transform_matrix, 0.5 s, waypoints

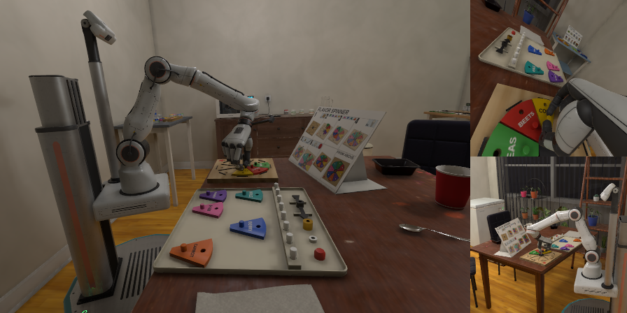R 496 -182 28, -2 -6 -100, -72 -69 5, 5, tips 24 46 155, 26 80 158, 9 63 91, -14 60 81, -31 59 73. Base. Camera 214 -1045 336, 27 93 -26, 96 -29 -4
matrix: 0.690 -0.724 -0.018 0.496 -0.723 -0.688 -0.056 -0.182 0.028 0.052 -0.998 0.028; gripper: 0.005; thumb: 0.024 0.046 0.155; index: 0.026 0.080 0.158; middle: 0.009 0.063 0.091; ring: -0.014 0.060 0.081; little: -0.031 0.059 0.073
base: 0.000 0.000 0.000

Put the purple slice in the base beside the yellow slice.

matrix: 0.836 -0.548 -0.004 0.469 -0.548 -0.835 -0.041 -0.208 0.019 0.037 -0.999 0.056; gripper: 0.011; thumb: 0.024 0.043 0.155; index: 0.025 0.090 0.157; middle: 0.008 0.062 0.104; ring: -0.014 0.057 0.091; little: -0.030 0.056 0.083
